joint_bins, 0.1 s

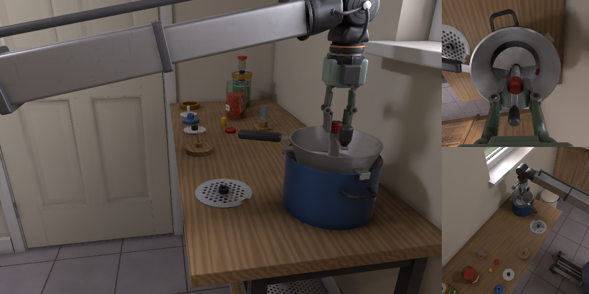R joints -2 100 238 227 0 -100 -77, 959 39 199, 1 0 -100, 98 -18 1, 27. Torso joints 551. Base. Camera 607 -579 418, 16 91 -38, 99 -17 0

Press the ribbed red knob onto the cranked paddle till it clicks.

128 128 128 128 128 128 128 0 128 128 128 128
